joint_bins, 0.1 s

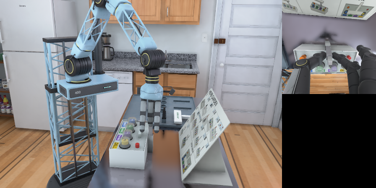R joints -14 33 -11 98 4 47 44, 755 60 1076, 5 -5 -100, 75 -66 7, 14, tips 0 -20 176, 30 95 176, 0 17 178, -30 95 176. Torso joints 579. Camera 1557 -573 1538, -77 55 -31, 58 81 1

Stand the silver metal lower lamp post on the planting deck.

128 128 128 128 128 128 128 25 128 127 128 128 128 128 128 128 128 128 128 128 128
